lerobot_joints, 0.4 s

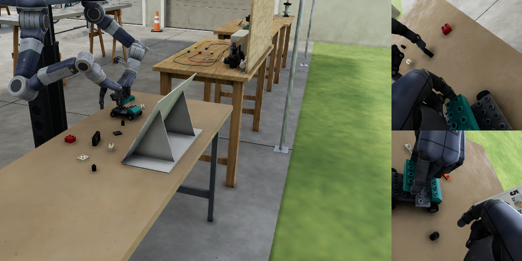R joints 65 34 -70 104 57 -83 -37, 439 -172 111, 0 0 -100, 55 84 0, 55, tips 15 -1 124, 15 94 125, 6 43 74, -10 40 66, -22 39 59. L joints 32 49 -86 93 70 -64 -36, 395 -26 79, 0 0 -100, 0 100 0, 39, tips 14 -10 124, 15 -82 125, 6 -45 62, -11 -43 56, -22 -42 51. Torso joints 563. Base. Camera 1378 -1465 684, -35 85 -40, 92 40 4
{"right_j1.pos": 64.7, "right_j2.pos": 33.7, "right_j3.pos": -70.5, "right_j4.pos": 103.9, "right_j5.pos": 57.4, "right_j6.pos": -83.0, "right_j7.pos": -36.9, "right_grip.pos": 57, "right_thumb_x.pos": 14.6, "right_thumb_y.pos": -1.0, "right_thumb_z.pos": 124.4, "right_index_x.pos": 15.1, "right_index_y.pos": 94.4, "right_index_z.pos": 125.2, "right_middle_x.pos": 6.4, "right_middle_y.pos": 43.4, "right_middle_z.pos": 74.0, "right_ring_x.pos": -9.8, "right_ring_y.pos": 39.9, "right_ring_z.pos": 65.7, "right_little_x.pos": -21.5, "right_little_y.pos": 38.7, "right_little_z.pos": 59.4, "left_j1.pos": 32.4, "left_j2.pos": 48.9, "left_j3.pos": -85.8, "left_j4.pos": 93.5, "left_j5.pos": 69.8, "left_j6.pos": -64.3, "left_j7.pos": -36.2, "left_grip.pos": 41, "left_thumb_x.pos": 14.4, "left_thumb_y.pos": -9.6, "left_thumb_z.pos": 124.4, "left_index_x.pos": 14.7, "left_index_y.pos": -82.1, "left_index_z.pos": 125.4, "left_middle_x.pos": 6.1, "left_middle_y.pos": -44.8, "left_middle_z.pos": 62.3, "left_ring_x.pos": -10.5, "left_ring_y.pos": -43.3, "left_ring_z.pos": 55.8, "left_little_x.pos": -22.0, "left_little_y.pos": -41.9, "left_little_z.pos": 51.1, "t1.pos": 563.4, "forward.pos": 0.0, "left.pos": 0.0, "turn_left.pos": 0.0}

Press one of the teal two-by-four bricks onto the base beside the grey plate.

{"right_j1.pos": 64.8, "right_j2.pos": 33.7, "right_j3.pos": -70.5, "right_j4.pos": 103.9, "right_j5.pos": 57.4, "right_j6.pos": -83.0, "right_j7.pos": -36.9, "right_grip.pos": 58, "right_thumb_x.pos": 14.7, "right_thumb_y.pos": -1.3, "right_thumb_z.pos": 124.4, "right_index_x.pos": 15.2, "right_index_y.pos": 94.7, "right_index_z.pos": 125.2, "right_middle_x.pos": 6.5, "right_middle_y.pos": 43.7, "right_middle_z.pos": 73.8, "right_ring_x.pos": -9.8, "right_ring_y.pos": 39.9, "right_ring_z.pos": 65.7, "right_little_x.pos": -21.2, "right_little_y.pos": 39.3, "right_little_z.pos": 59.1, "left_j1.pos": 32.7, "left_j2.pos": 48.2, "left_j3.pos": -86.1, "left_j4.pos": 92.9, "left_j5.pos": 69.6, "left_j6.pos": -63.8, "left_j7.pos": -36.8, "left_grip.pos": 24, "left_thumb_x.pos": 15.2, "left_thumb_y.pos": -32.5, "left_thumb_z.pos": 121.4, "left_index_x.pos": 16.8, "left_index_y.pos": -60.1, "left_index_z.pos": 121.8, "left_middle_x.pos": 6.1, "left_middle_y.pos": -44.8, "left_middle_z.pos": 62.2, "left_ring_x.pos": -10.8, "left_ring_y.pos": -43.6, "left_ring_z.pos": 55.5, "left_little_x.pos": -21.6, "left_little_y.pos": -41.8, "left_little_z.pos": 51.1, "t1.pos": 563.4, "forward.pos": 0.0, "left.pos": 0.0, "turn_left.pos": 0.0}
